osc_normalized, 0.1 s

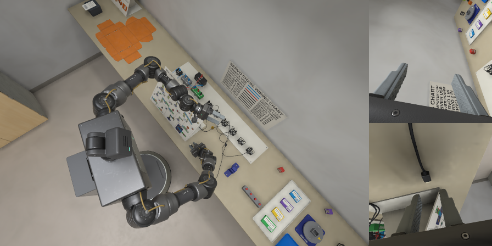R 490 10 828, -15 65 -74, -97 -22 0, 30. L 607 7 1289, 66 -74 -13, -14 5 -99, 73. Base. Camera 222 -220 2284, 19 27 -94, 91 -41 6

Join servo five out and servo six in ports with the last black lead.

[-0.002, 0.010, -0.041, 0.000, 0.000, 0.000, 0.46, 0.000, 0.000, 0.000, 0.000, 0.000, 0.000, -0.32, 0.000, 0.000, 0.000]
